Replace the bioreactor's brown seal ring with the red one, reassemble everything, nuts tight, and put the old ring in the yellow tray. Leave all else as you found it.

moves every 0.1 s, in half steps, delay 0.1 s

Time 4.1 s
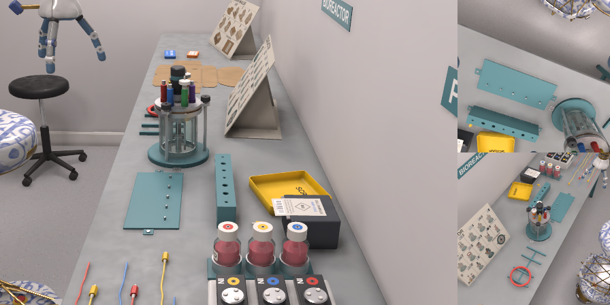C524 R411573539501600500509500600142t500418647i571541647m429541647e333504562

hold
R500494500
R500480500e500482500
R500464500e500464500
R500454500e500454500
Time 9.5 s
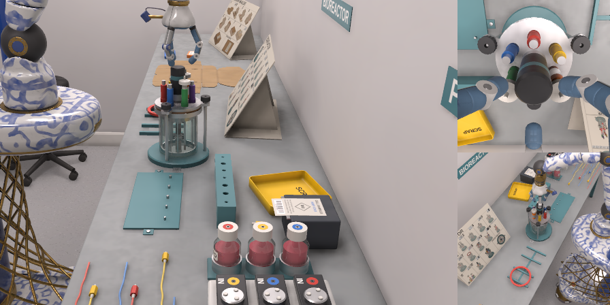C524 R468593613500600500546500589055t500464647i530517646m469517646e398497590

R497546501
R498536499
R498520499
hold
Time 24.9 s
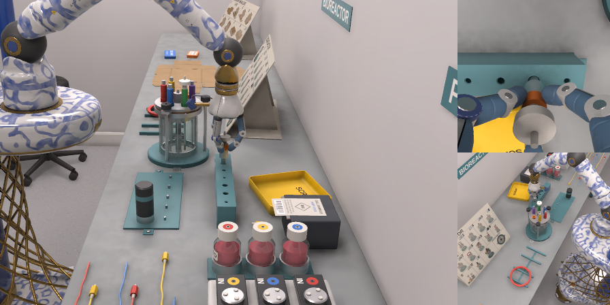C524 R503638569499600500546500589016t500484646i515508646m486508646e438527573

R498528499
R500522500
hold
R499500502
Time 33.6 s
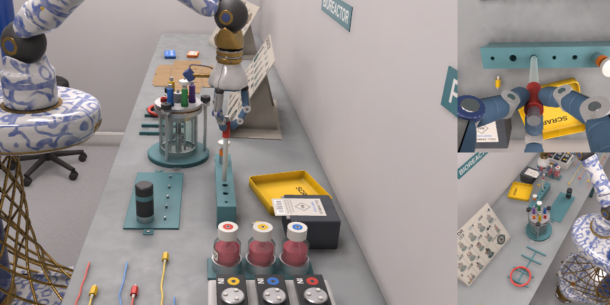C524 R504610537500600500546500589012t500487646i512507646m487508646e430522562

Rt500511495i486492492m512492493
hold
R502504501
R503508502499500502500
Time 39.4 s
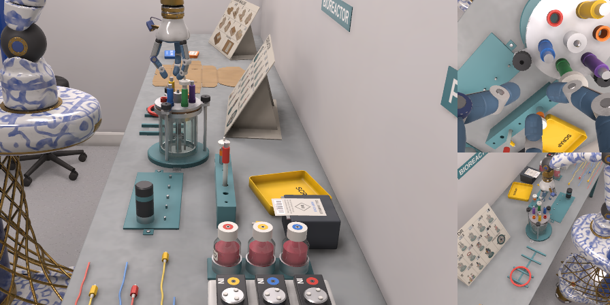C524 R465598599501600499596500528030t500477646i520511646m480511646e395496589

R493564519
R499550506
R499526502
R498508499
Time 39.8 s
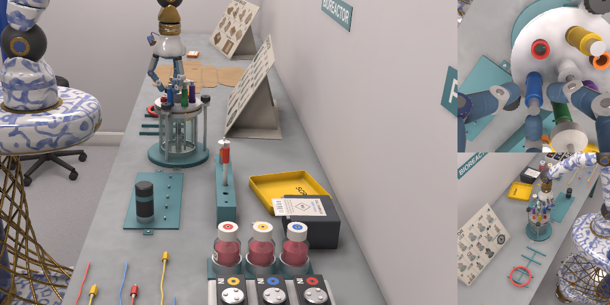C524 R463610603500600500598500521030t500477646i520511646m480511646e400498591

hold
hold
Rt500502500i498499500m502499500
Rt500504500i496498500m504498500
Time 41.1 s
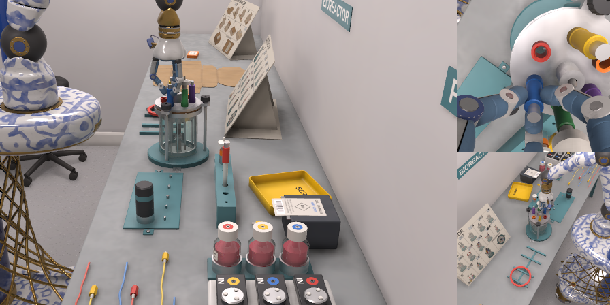C524 R463610603500600500598500521014t500485647i513508647m487507647e400498591

Rt500510495i486492492m514492492
hold
Rt500510495m513493493
hold
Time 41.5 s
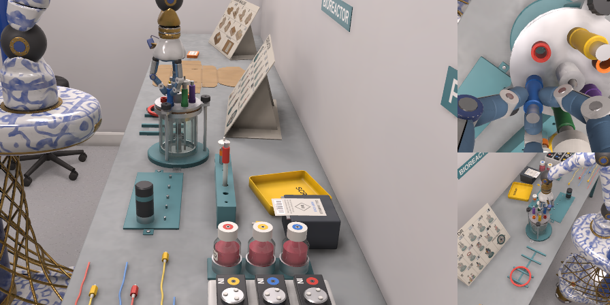C524 R463610603500600500598500521012t500486646i512507646m488507646e400498591

hold
R500476500
R500448500
R500420500
R500402500
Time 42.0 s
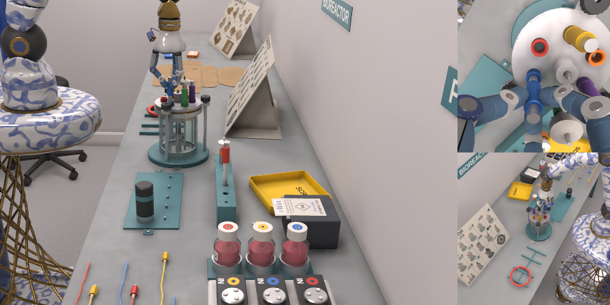C524 R463601603500600500598500522012t500486646i512507646m488507646e395496590

R501390498t500511494i485491491m516492491
R501390498t500513493i483490489m518491489
R502400497499498502500t500514492i482488488m520490488
R503416490499494502500
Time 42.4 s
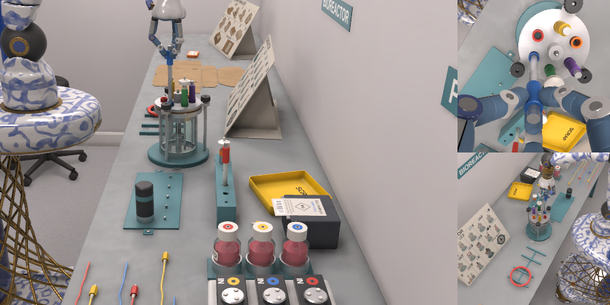C524 R463578603500600500597500522012t500486646i512507646m488507646e386494588

R511444462500486500500m519490488
R521470431500476500500i481489488
R531488409500470500500
R536500401499468502500
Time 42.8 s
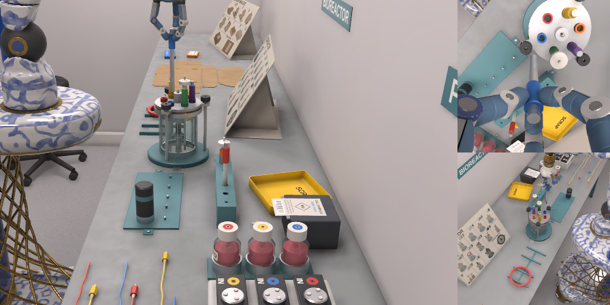C524 R468570590500600500593499537012t500486645i512507646m488507646e387494587

R541506396499466502500
R546510397500466500500
R546514400500466500500
R548514401498466499500
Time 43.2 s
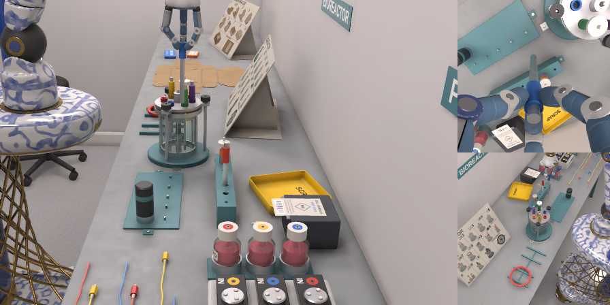C524 R477572569499600501581500559012t500486645i512507646m488507646e398497582

R551516403498466499500
R555520405498466499500
R557524406499466497500
R557528408499466497500
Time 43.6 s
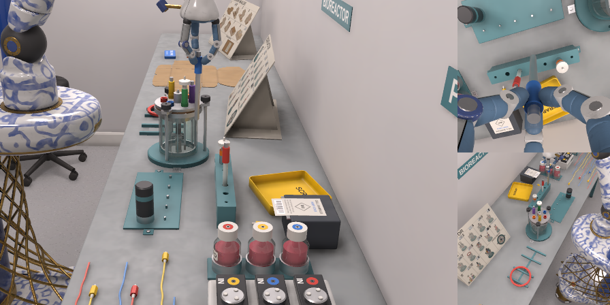C524 R489576548500600501563500577012t500486645i512507646m488507646e413504574

R560534412498466499500
R561544418498466499500
R557562429501466498500
R546578446501466498500
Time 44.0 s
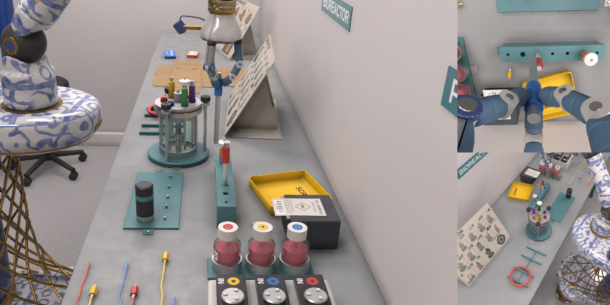C524 R501585531499600501542499591012t500486645i512507646m488507646e427518562

R527594470498476499500
R512600491498486499500e521526496
R503582502499494497500
R501558503
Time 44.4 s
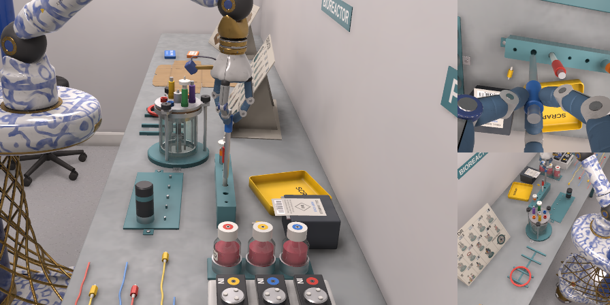C524 R505605527499600501530499595012t500486645i512507646m488507646e433526559

R500530500
hold
hold
R499498502
hold
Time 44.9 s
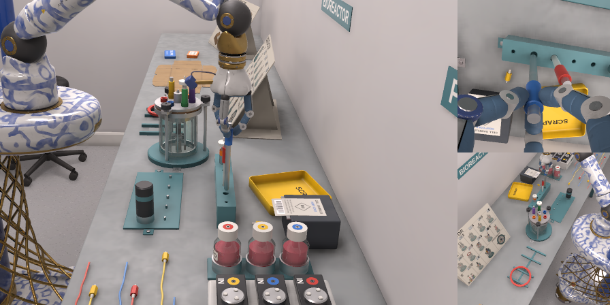C524 R505609527500600501531499595012t500486645i512507646m488507646e433527559

R499504502
R499508502
R499510502
R499510502
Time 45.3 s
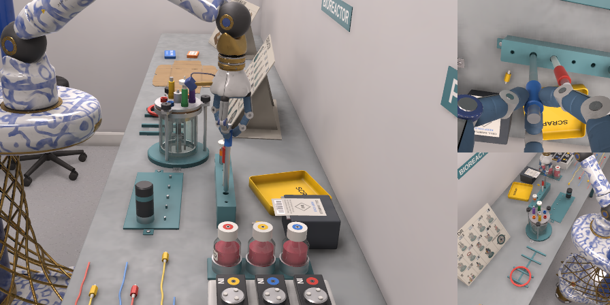C524 R505610527500600501531499595012t500486645i512507646m488507646e433527559

R500510500
R500510500
R500506500
R500502500
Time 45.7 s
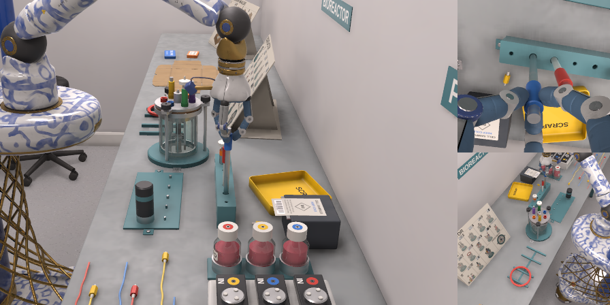C524 R505613527500600501531499595012t500486645i512507646m488507646e434527559

hold
hold
R498516499
R498536499
R500548500
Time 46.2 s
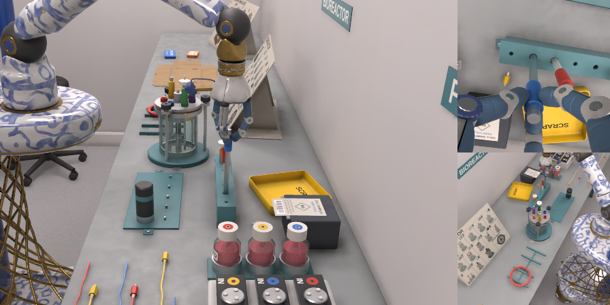C524 R505615527500600500531499595012t500486645i512507646m488507646e434529559

R499548502
R499538502
R500524500
R500512500
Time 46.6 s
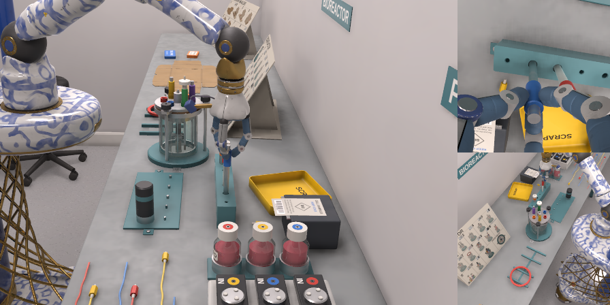C524 R505624527500600501531499595012t500486645i512507646m488507646e436532558

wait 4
R500500500t500510495i486491491m515492491
Rt500504499i495497498m505497498
Rt500499500i501500500m499500500
Rt500499500i501501500m499501500
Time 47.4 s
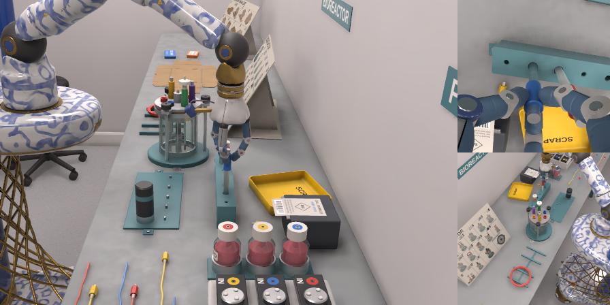C524 R505625527500600500531500595015t500484646i513508647m487507647e436532558

Rt500498499i501501499m499501499
Rt500498499i502501499m498501499
Rt500494500i506503500m494503500
Rt500494501
Rt500496501m496503501
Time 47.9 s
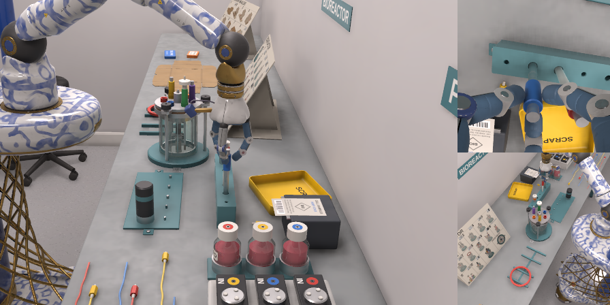C524 R505625527500600501531499595025t500479646i518510646m482510646e436532558

hold
Rm499501500
hold
hold
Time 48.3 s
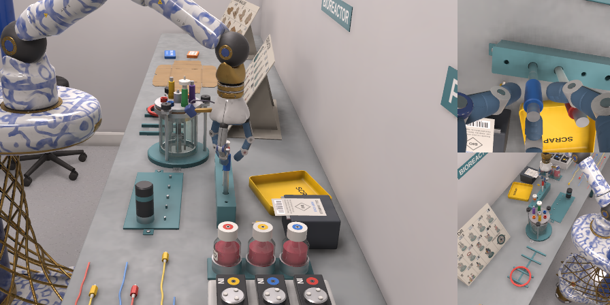C524 R505625527500600501531499595029t500478646i520511646m481511646e436532558

hold
hold
hold
Rt500499500
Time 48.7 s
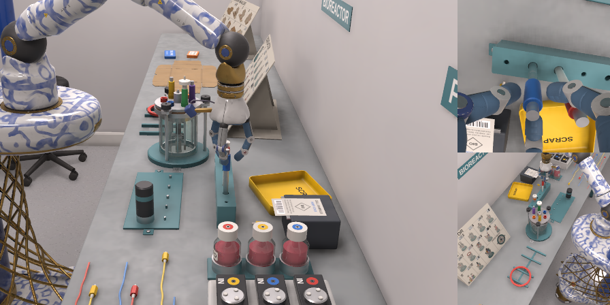C524 R505625527500600501531499595029t500478646i520511646m480512646e436532558

hold
hold
hold
R500474500
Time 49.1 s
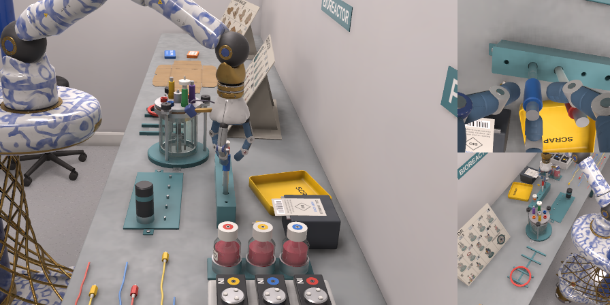C524 R505625527500600501531499595030t500477646i520511646m480512646e436532558

R499448502
R493424512499504502500
R488416528499508502500
R477424554500510500500
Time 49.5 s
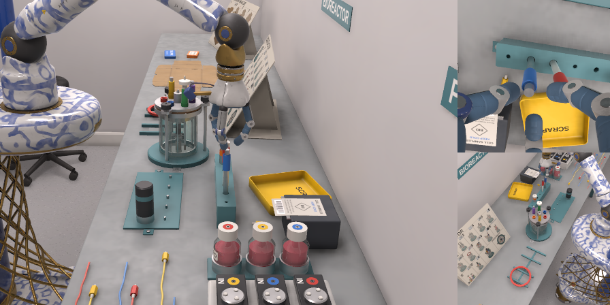C524 R504611530500600500533500594030t500477646i520511646m480512646e432525561

R467440578500510500500
R462456591500512500500
R458466596502512501500
R457474598502512501500
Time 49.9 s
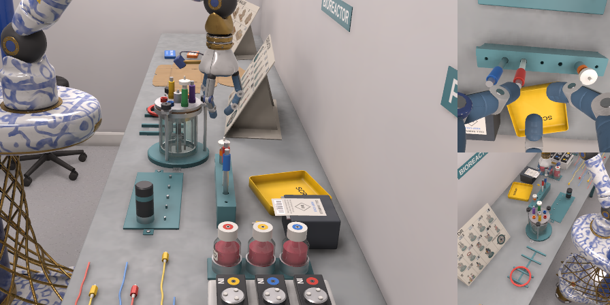C524 R496601548501600500541500591030t500477646i520511646m480512646e422511571

R459478599501512503500
R459482599501512503500
R456484600502512501500
R456484600500512500500
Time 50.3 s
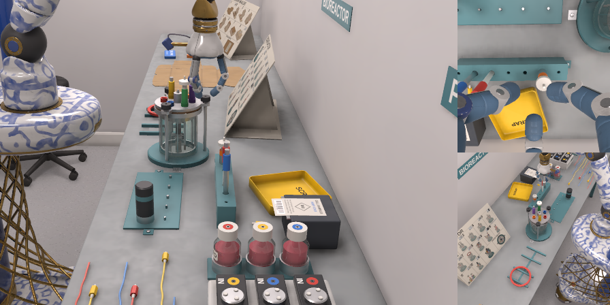C524 R487597569500600500549500587030t500477646i520511646m480512646e412503580

R457486598500512500500
R459488599502512501500
R457488598502512501500
R456490600502512501500
